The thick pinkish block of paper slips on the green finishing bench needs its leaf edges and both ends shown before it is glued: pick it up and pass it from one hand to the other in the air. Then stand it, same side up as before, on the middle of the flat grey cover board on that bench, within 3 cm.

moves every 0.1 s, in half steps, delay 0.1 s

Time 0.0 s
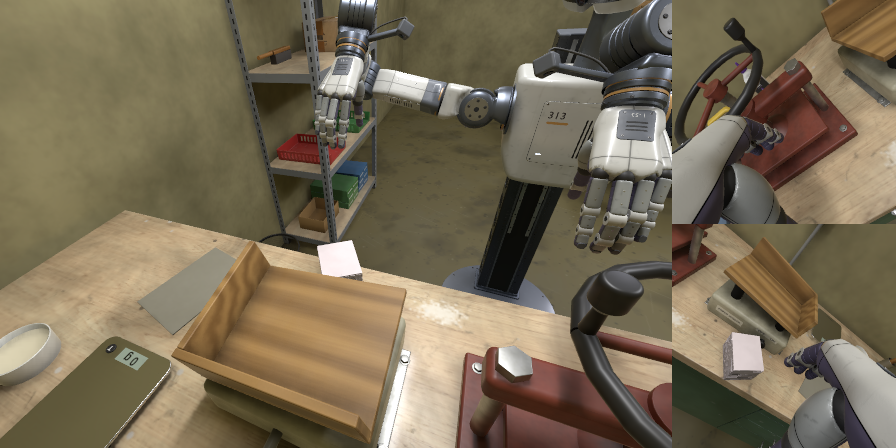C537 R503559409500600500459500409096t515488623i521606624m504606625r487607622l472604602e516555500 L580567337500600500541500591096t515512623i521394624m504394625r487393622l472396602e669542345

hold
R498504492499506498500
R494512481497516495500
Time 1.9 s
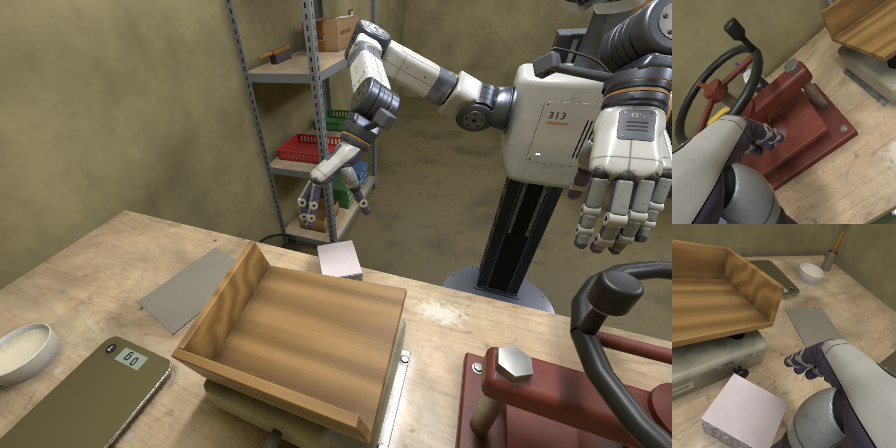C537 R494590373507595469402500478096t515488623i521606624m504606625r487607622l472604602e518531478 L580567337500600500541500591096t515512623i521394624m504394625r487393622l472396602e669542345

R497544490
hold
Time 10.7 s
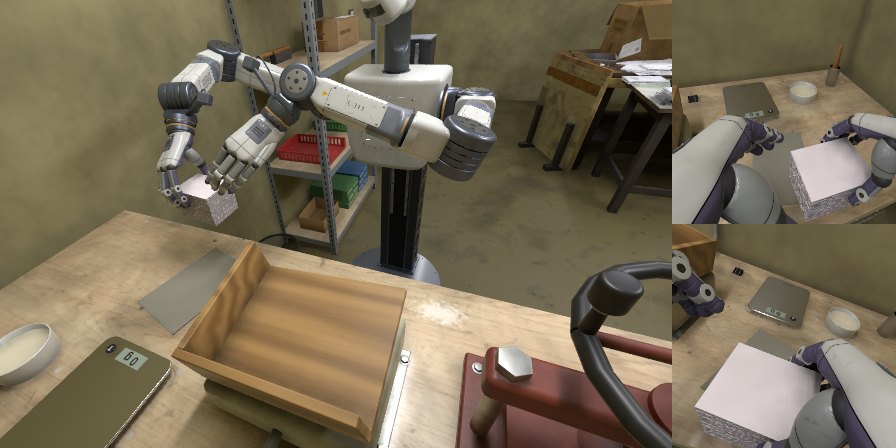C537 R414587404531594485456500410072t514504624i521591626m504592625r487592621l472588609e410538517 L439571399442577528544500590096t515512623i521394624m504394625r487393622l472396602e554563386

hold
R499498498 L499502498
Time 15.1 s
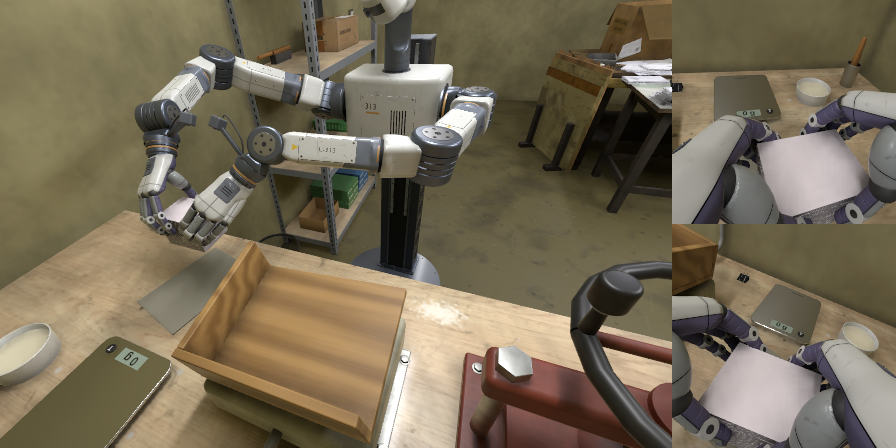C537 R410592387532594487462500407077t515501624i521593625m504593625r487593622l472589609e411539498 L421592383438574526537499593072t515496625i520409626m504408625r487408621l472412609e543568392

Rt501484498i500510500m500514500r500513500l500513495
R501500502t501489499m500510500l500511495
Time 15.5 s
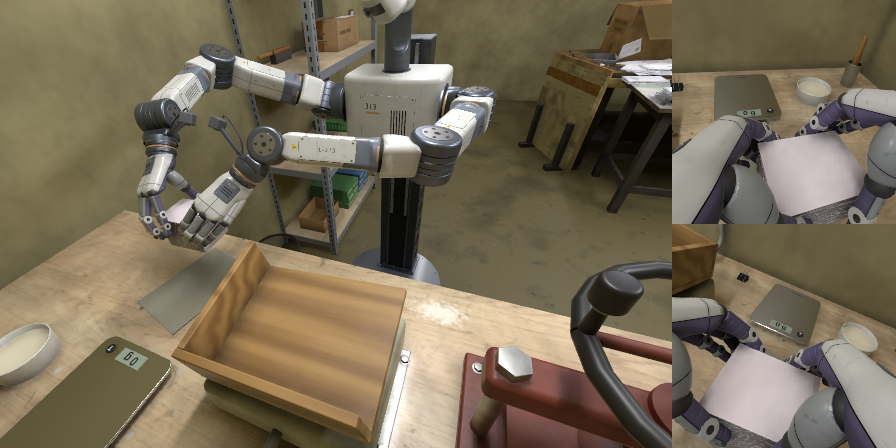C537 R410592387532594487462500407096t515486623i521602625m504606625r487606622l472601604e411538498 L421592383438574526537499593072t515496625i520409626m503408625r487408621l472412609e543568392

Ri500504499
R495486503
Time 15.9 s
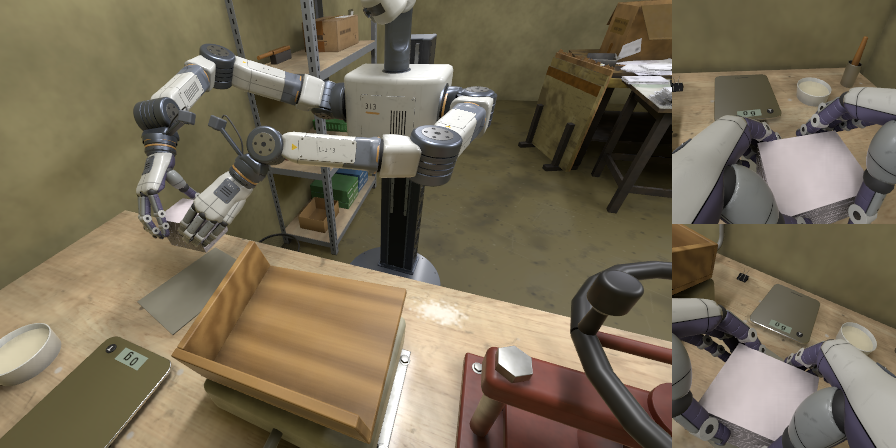C537 R409590387532594487462500407096t516487622i521605624m504606625r487607622l472604603e411538498 L420592383438574526537499593072t515496625i520408626m503408625r487408621l472412609e543568392

R460418518i500501500 L495504480498494501500e491484505
R444420523 L490514462497490499500e485480511
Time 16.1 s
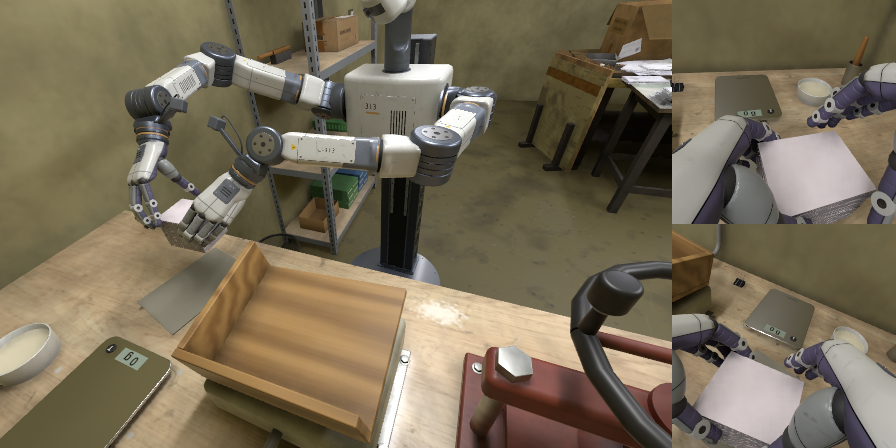C537 R406583388531594487462500407096t515487622i521605624m504606625r487607622l472604602e411537499 L420592382438574525536499593072t515496625i520408626m503408625r487408621l472412609e542568392

R437430527t500501501 L485522446496488498500t501466495r501506501
R435444528 L484534444498488497500
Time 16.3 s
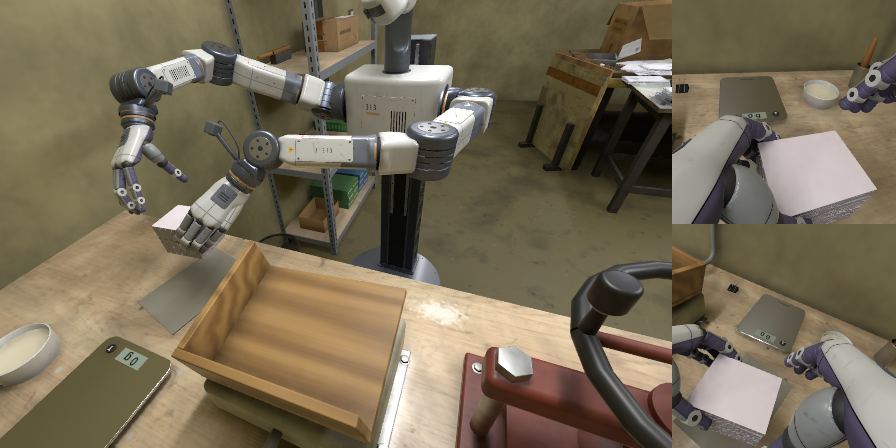C537 R401575391531594487462500407096t515487622i521606624m504606625r487607622l472604602e411537500 L419594378437575522533500594072t515496625i520408626m503408625r487408621l472412609e541566393

R442458524 L488544454498490497500
R459472517 L493548467498492497500
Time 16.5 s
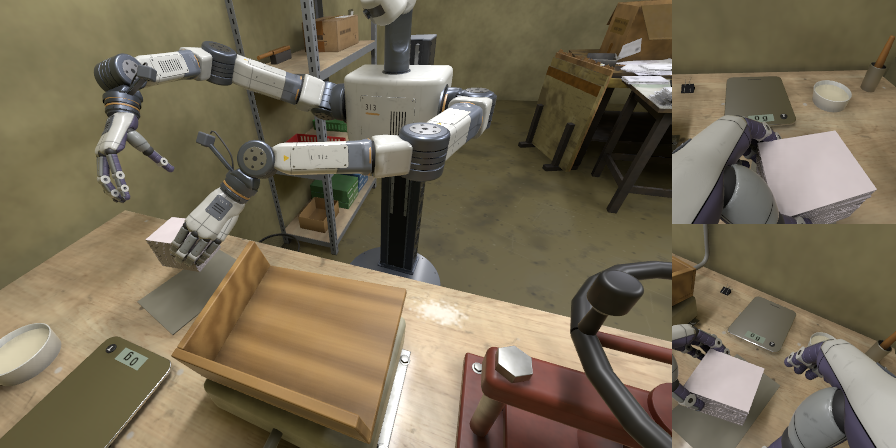C537 R394570393532594487462500407096t515488623i521606624m504606625r487607622l472604602e411537500 L417598372438576519529500596072t515495624i520408626m503408625r487408622l472412609e538567395

R482486508500500500500 L496542481t501467496r500505500
L500528491498498501500
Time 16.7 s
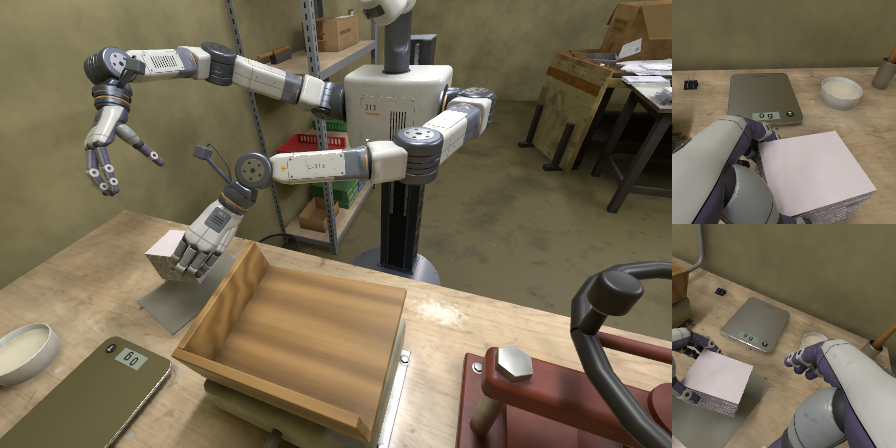C537 R390568395532594487462500407096t515488623i521606624m504606625r487607622l472604602e411537500 L417603369438577517527500596072t515495624i520408626m503408625r487408622l472412609e536570396

L501510497
L502500499
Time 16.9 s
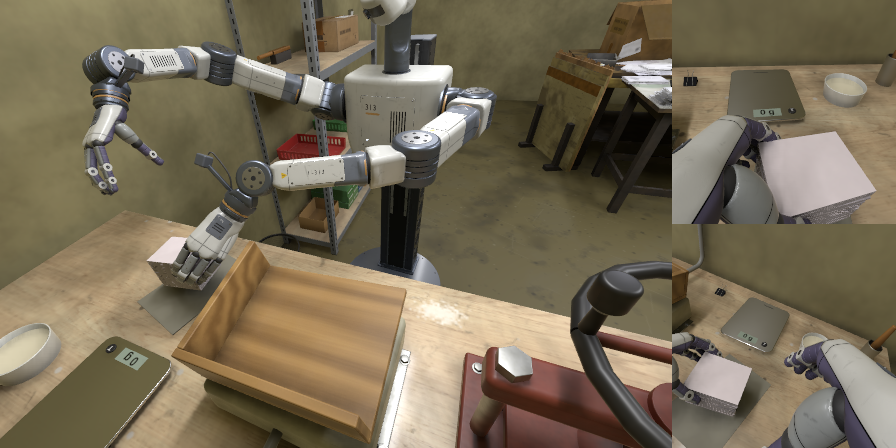C537 R390567395532594487462500407096t515488623i521606624m504606625r487607622l472604602e411537500 L416606368438577517527500596072t514495624i520409626m503408625r487408622l472412609e536572397

hold
hold
hold
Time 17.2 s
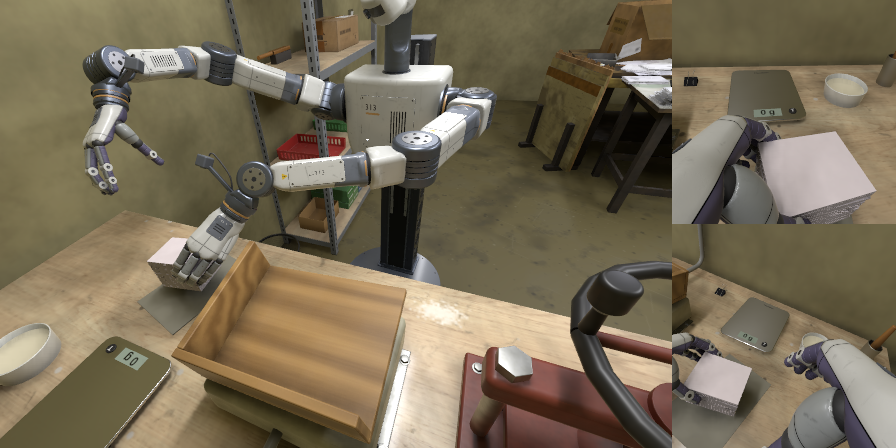C537 R390568395532594487462500407096t515488623i521606624m504606625r487607622l472604602e411537500 L416606368438577517526501596072t514495624i520409626m503408625r487408622l472412609e536572397

hold
L503494501
hold
Lt503466496
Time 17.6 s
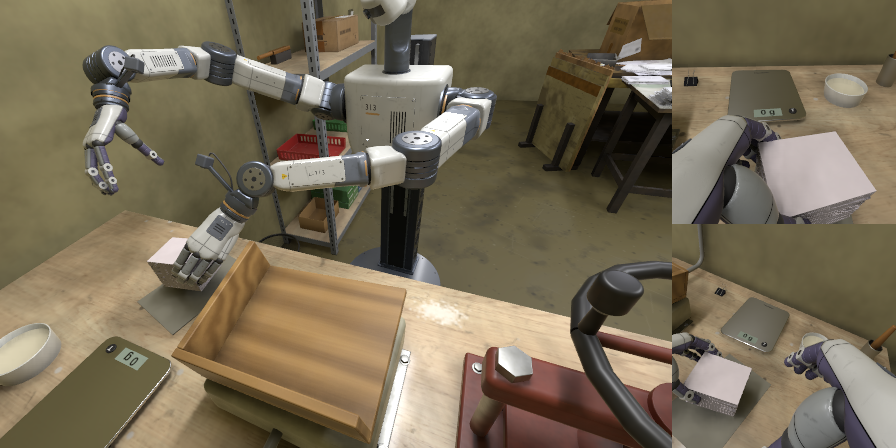C537 R390568395532594487462500407096t515488623i521606624m504606625r487607622l472604602e411537500 L417606368438577517526501596072t514495624i520409626m503408625r487408622l472412609e536572397

L500496500
hold
hold
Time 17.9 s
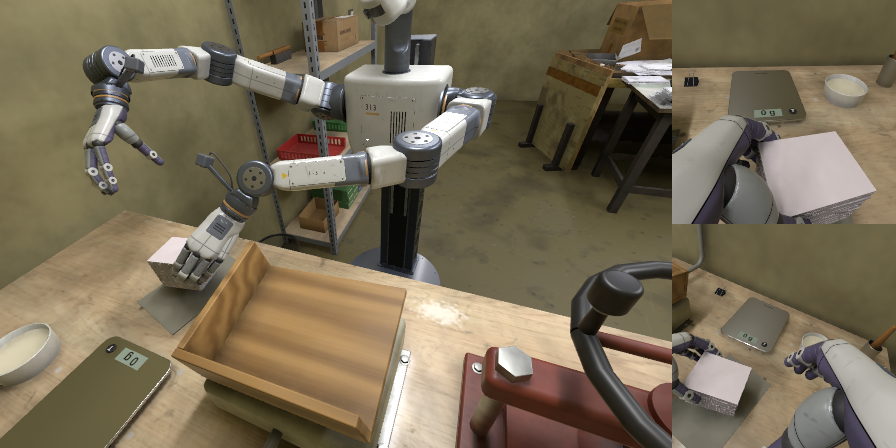C537 R390567395532594487462500407096t515488623i521606624m504606625r487607622l472604602e411537500 L417606368438577517526501596072t514495624i520408626m503408625r487408622l472412609e536572397

L501514502502500503500
L501530502504500507500
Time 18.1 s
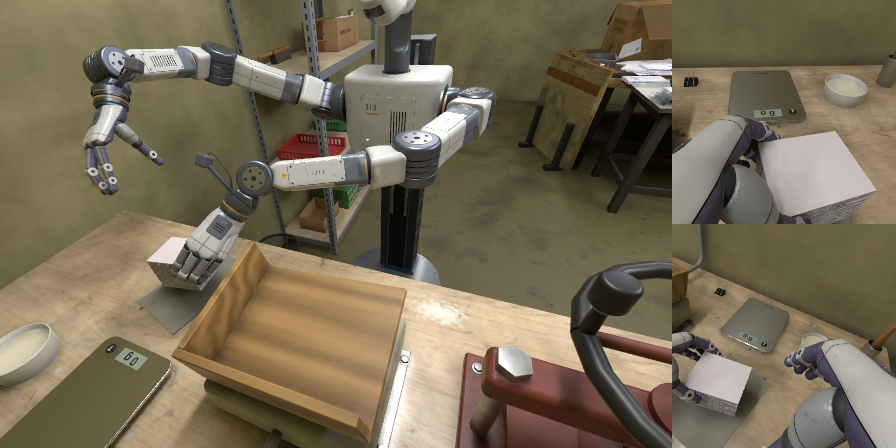C537 R390568395532594487462500407096t515488623i521606624m504606625r487607622l472604602e411537500 L417605368438577517526501596072t515495624i520408626m503408625r487408622l472412609e536572397

L501540502504500507500e506522494
L500532500502500508500
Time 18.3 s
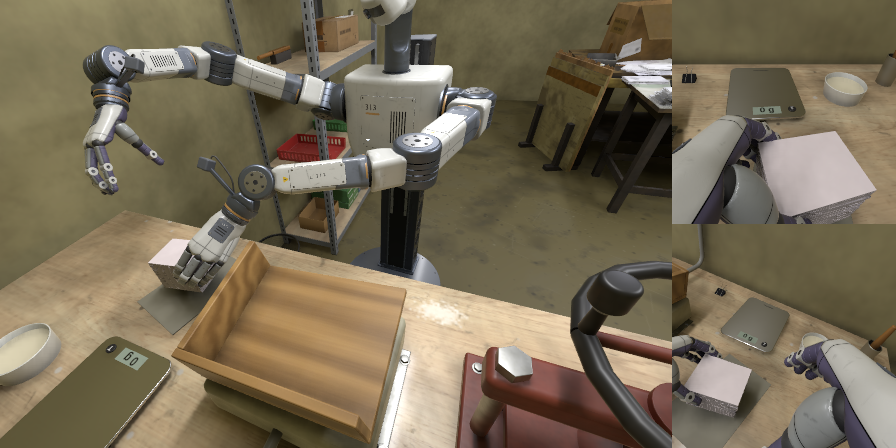C537 R390567395532594487462500407096t515488623i521606624m504606625r487607622l472604602e411537500 L416608368437575517526500596072t515495624i520408626m503408625r487408621l472412609e536574396

L500524500501500506500
L501516502
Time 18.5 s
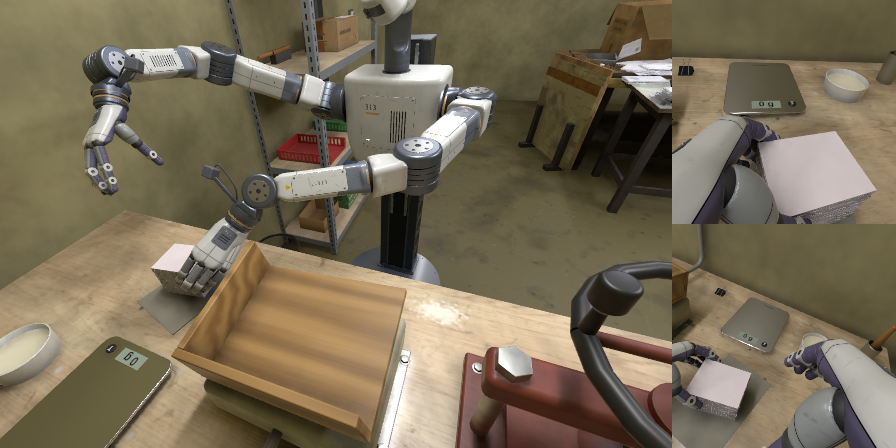C537 R390567395532594487462500407096t515488623i521606624m504606625r487607622l472604602e411536500 L416612368435574518526500596072t515495624i520408626m503408625r487408621l472412609e537576396

L501508502502498503500
hold
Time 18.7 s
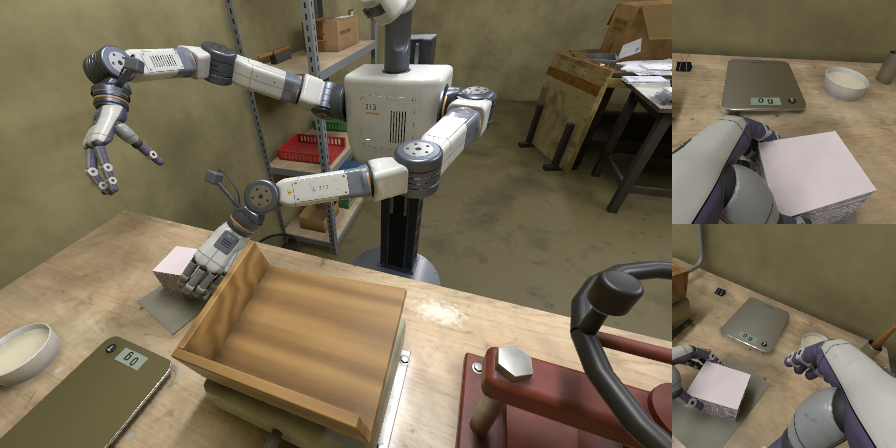C537 R390568395532594487462500407096t515488623i521606624m504606625r487607622l472604602e411536500 L416614368434573518526500596072t515495624i520408626m503408625r487408621l472412609e537577396

hold
hold
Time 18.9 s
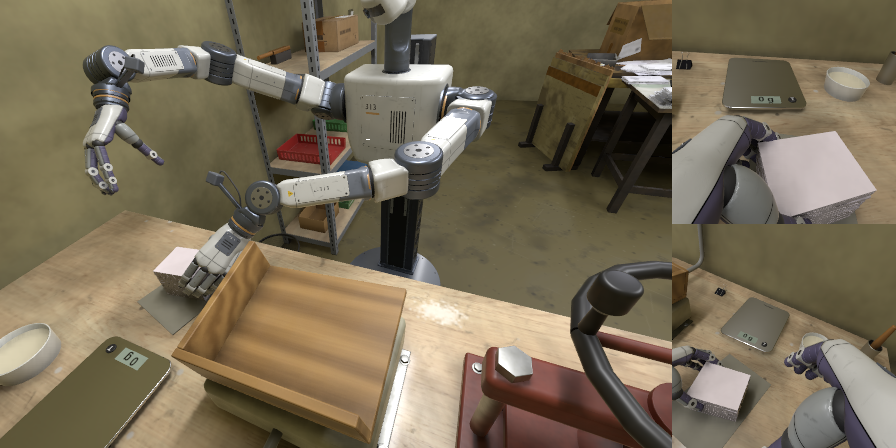C537 R390567395532594487462500407096t515488623i521606624m504606625r487607622l472604602e411536500 L416614368433572518526500597072t515495624i520408626m503408625r487408621l472412609e537578396

hold
hold
L502500499
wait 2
Lt501483499i500509500m500505500r500503500
Lt499500500i499500500m500501500r500501500
Lt500502500i500498500m500498500r500498500l500499500
L500500500t500504500i500496500m500496500r500496500l500496499
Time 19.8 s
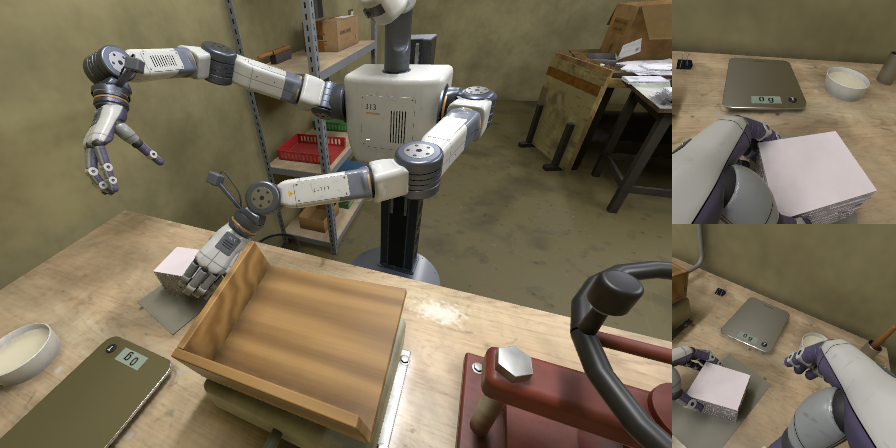C537 R390567395532594487462500407096t515488623i521606624m504606625r487607622l472604602e411536500 L416615368433572518526500597074t515497624i520408625m504408625r487408621l472412609e537578396

Lt500511500i500490500m500489500r500489500l500488496
Lt501517498i500491500m500487500r500487500l500486494
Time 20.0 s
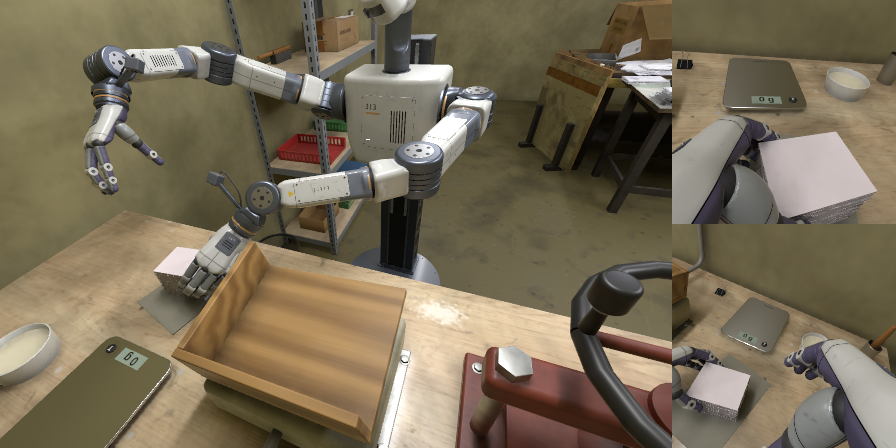C537 R390567395532594487462500407096t515488623i521606624m504606625r487607622l472604602e411536500 L416614368433572518526500597078t515499624i520406625m504406625r487406621l472410609e537578396

Lt501512498
Lt500504499i501496499m500496500l500494497
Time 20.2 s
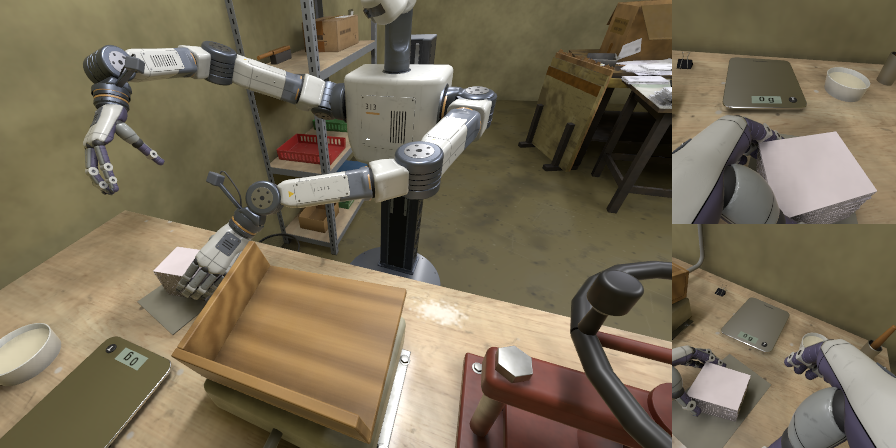C537 R390567395532594487462500407096t515488623i521606624m504606625r487607622l472604602e411536500 L416614368433572518526499597095t515508624i520398625m503398625r487397622l472401605e537578396

Li501496499
hold
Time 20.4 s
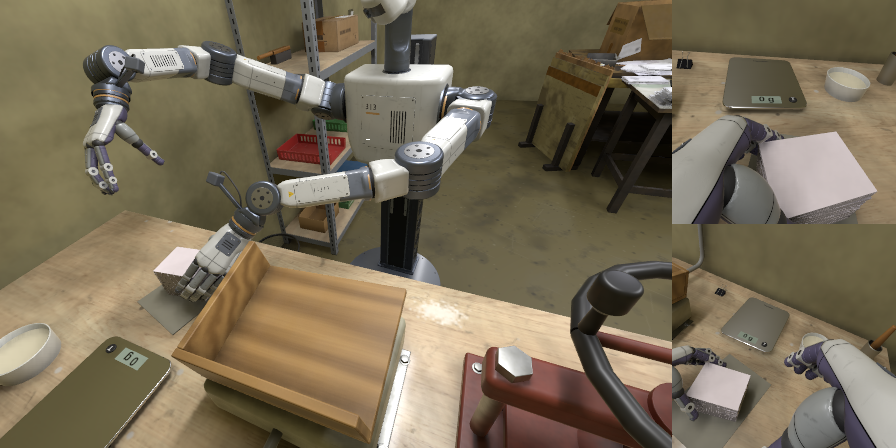C537 R390567395532594487462500407096t515488623i521606624m504606625r487607622l472604602e411536500 L416614368433572518526499597096t515514623i520396625m503393625r487393622l472396603e537578396

L503490498i500499500
L511474496
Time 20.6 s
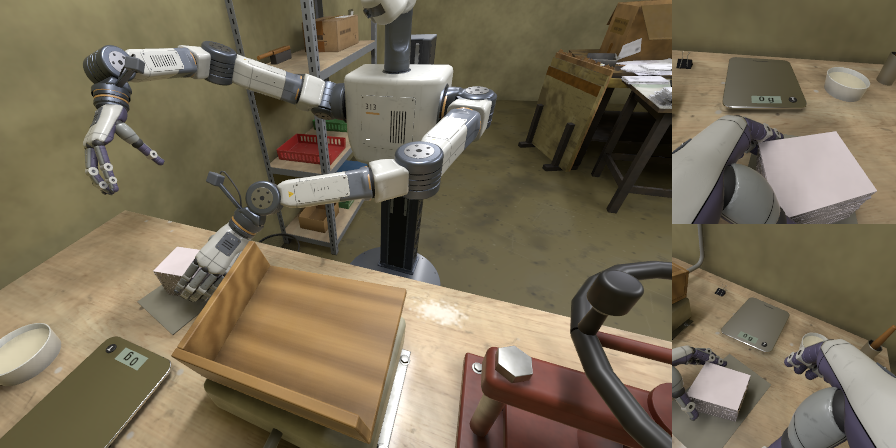C537 R390567395532594487462500407096t515488623i521606624m504606625r487607622l472604602e411536500 L416614368433572518526499597096t515512623i521394624m503393625r487393622l472396602e537578396

L523452492i500501500
L532434491e534462474
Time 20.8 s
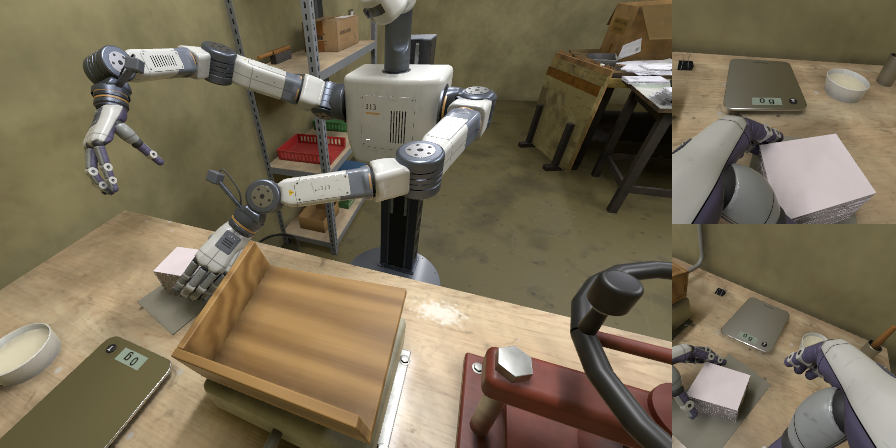C537 R390567395532594487462500407096t515488623i521606624m504606625r487607622l472604602e411536500 L417612368433572518526499597096t515512623i521394624m503393625r487393622l472395602e538577395

L536422491e536456475
L536420491e538454478
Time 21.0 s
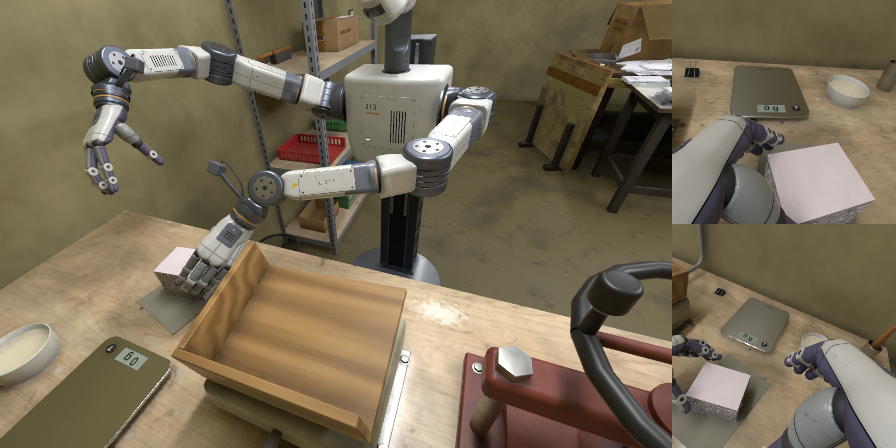C537 R390567395532594487462500407096t515488623i521606624m504606625r487607622l472604602e411536500 L420607367433572518526499597096t515512623i521397625m503393625r487393622l472395602e542574392

L534428490e531460482
L527442491
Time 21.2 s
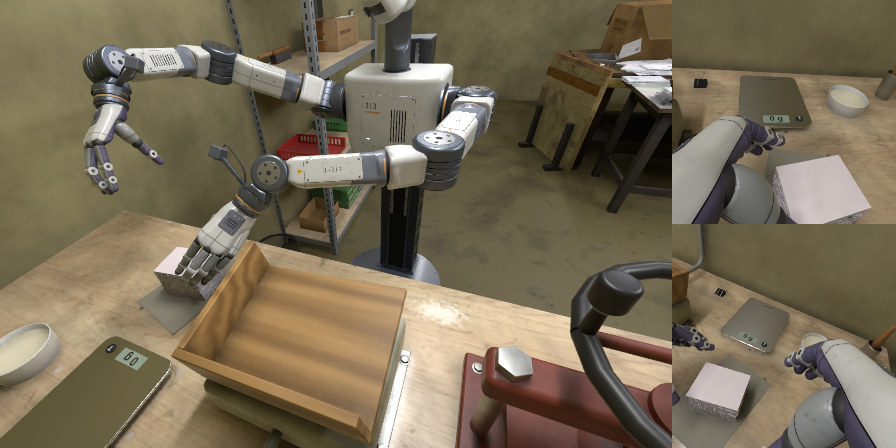C537 R390567395532594487462500407096t515488623i521606624m504606625r487607622l472604602e411536500 L424598366433572518525500597096t515512623i521398626m503393625r487393622l472395602e545569390

L519458494
L511480499
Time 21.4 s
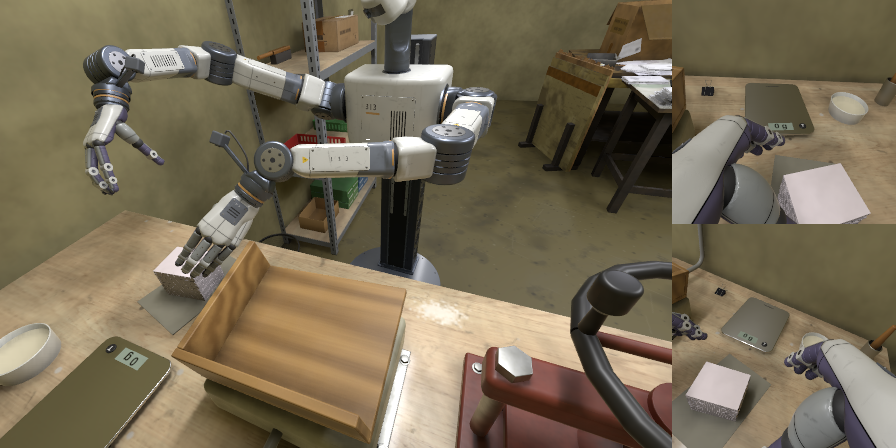C537 R390567395532594487462500407096t515488623i521606624m504606625r487607622l472604602e411536500 L427592365433572518525500597096t515512623i521398626m503393625r487393622l472395602e548566389

hold
hold
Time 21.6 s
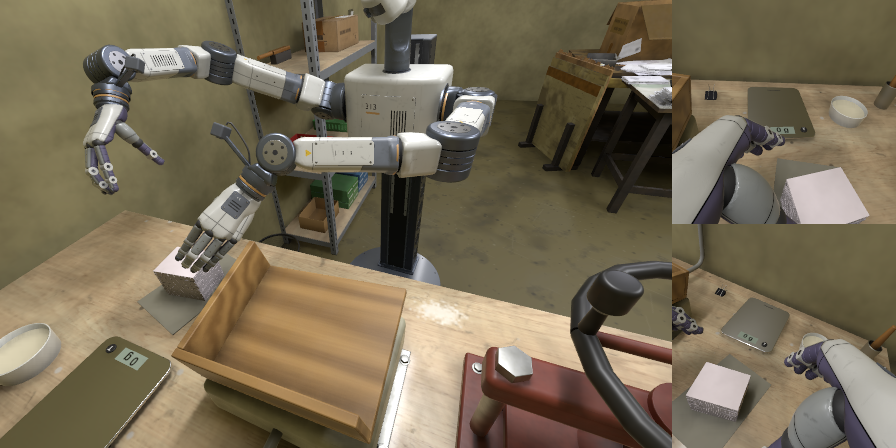C537 R390567395532594487462500407096t515488623i521606624m504606625r487607622l472604602e411536500 L428590365433572518526499597096t515512623i521398626m503393625r487393622l472395602e549565388

hold
hold
hold
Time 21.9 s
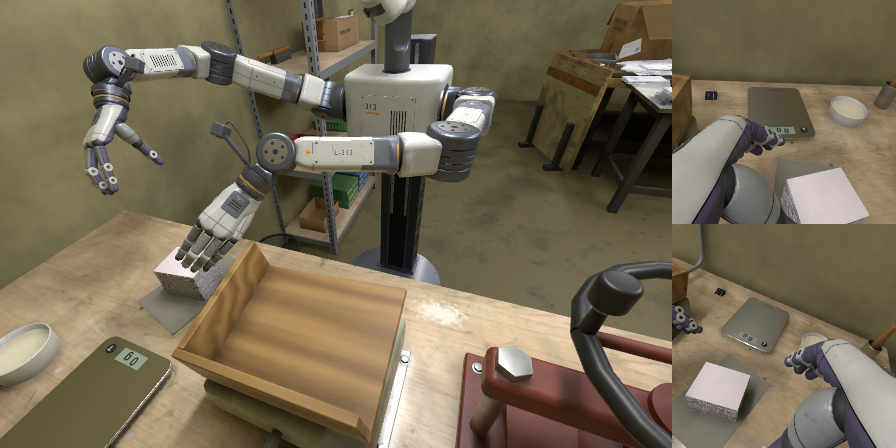C537 R390567395532594487462500407096t515488623i521606624m504606625r487607622l472604602e411536500 L428589365433572518526499597096t515512623i521398626m503393625r487393622l472395602e549565388

L498502501
hold
hold
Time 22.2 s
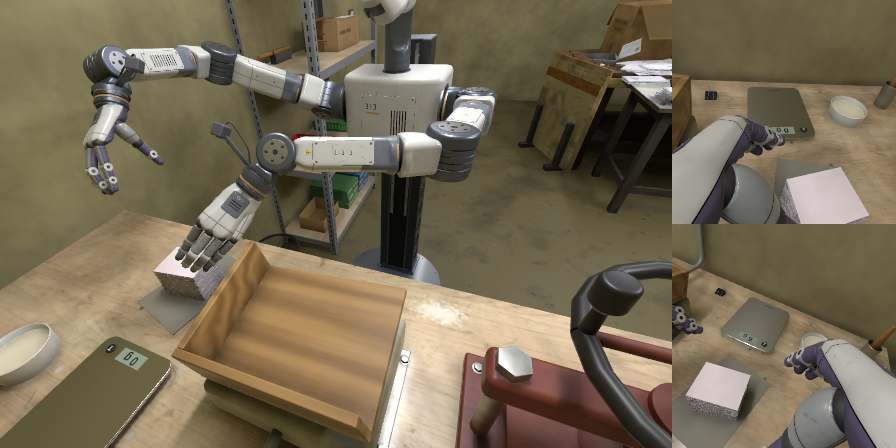C537 R390567395532594487462500407096t515488623i521606624m504606625r487607622l472604602e411536500 L428590365433572518526499597096t515512623i521398626m503393625r487393622l472395602e549565388

hold
hold
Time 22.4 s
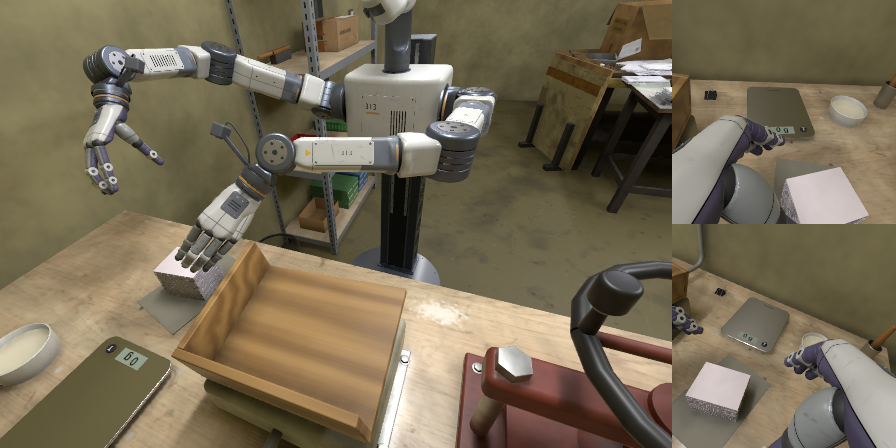C537 R390567395532594487462500407096t515488623i521606624m504606625r487607622l472604602e411536500 L428590365433572518526499597096t515512623i521398626m503393625r487393622l472395602e549565388

hold
hold
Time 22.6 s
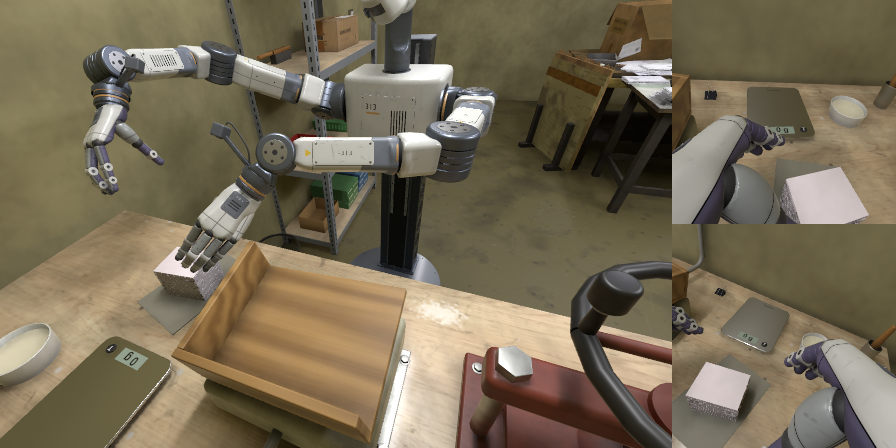C537 R390567395532594487462500407096t515488623i521606624m504606625r487607622l472604602e411536500 L428590365433572518526499597096t515512623i521398626m503393625r487393622l472395602e549565388

hold
hold
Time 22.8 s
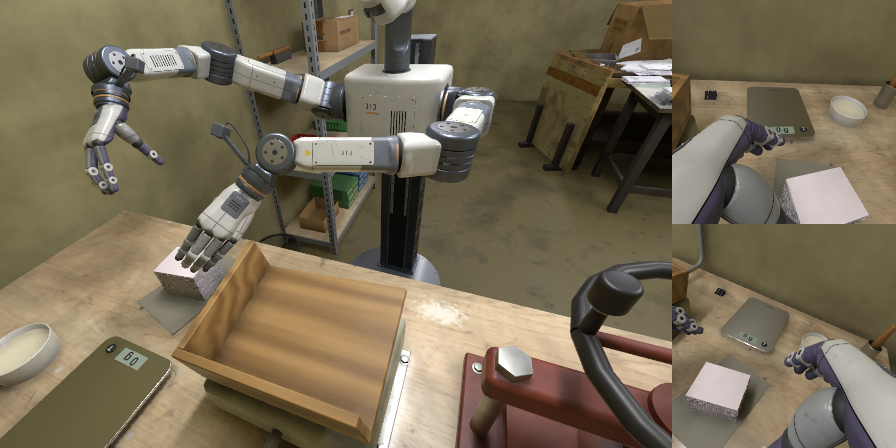C537 R390567395532594487462500407096t515488623i521606624m504606625r487607622l472604602e411536500 L428590365433572518526499597096t515512623i521398626m503393625r487393622l472395602e549565388

hold
